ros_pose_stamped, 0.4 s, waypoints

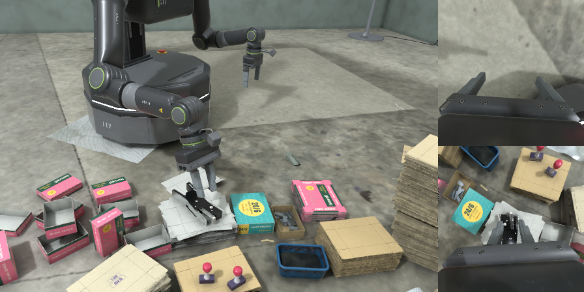R 565 -451 150, 35 -9 -93, -26 -97 0, 33. L 320 334 166, 0 0 -100, 0 -100 0, 110. Camera 927 -1059 696, -41 76 -51, 86 50 4
right_pose: {position: {x: 0.5650, y: -0.4508, z: 0.1497}, orientation: {x: 0.975, y: -0.130, z: 0.181, w: 0.024}}
right_gripper: {position: 0.0330}
left_pose: {position: {x: 0.3198, y: 0.3341, z: 0.1658}, orientation: {x: -1.000, y: 0.000, z: 0.001, w: 0.000}}
left_gripper: {position: 0.1100}

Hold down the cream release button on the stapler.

right_pose: {position: {x: 0.5653, y: -0.4508, z: 0.1257}, orientation: {x: 0.975, y: -0.130, z: 0.181, w: 0.025}}
left_pose: {position: {x: 0.3199, y: 0.3339, z: 0.1418}, orientation: {x: -1.000, y: 0.000, z: 0.000, w: 0.000}}
